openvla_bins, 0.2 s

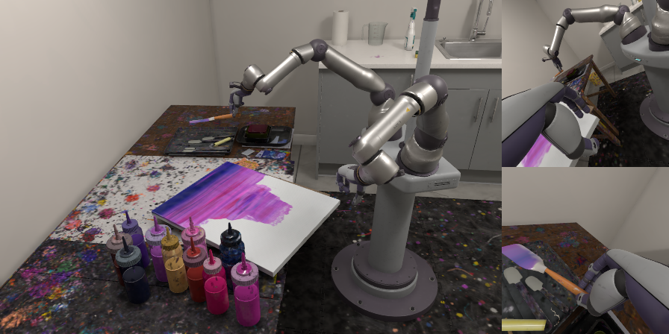R -83 -257 1881, -19 89 41, -33 -45 83, 7, tips 18 39 136, 23 63 137, 5 61 137, -11 28 71. L 318 87 1264, -1 74 67, 31 64 -71, 51, tips 16 -18 137, 26 -85 138, 5 -85 138, -11 -31 88. Camera 845, -6 -86 -51

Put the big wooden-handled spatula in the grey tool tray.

119 132 144 139 150 142 0 128 128 128 128 128 128 128 128 128 128 128 128 128 128 128 128 128 128 121 128 128 128 128 128 128 128 128 128 128 128 128
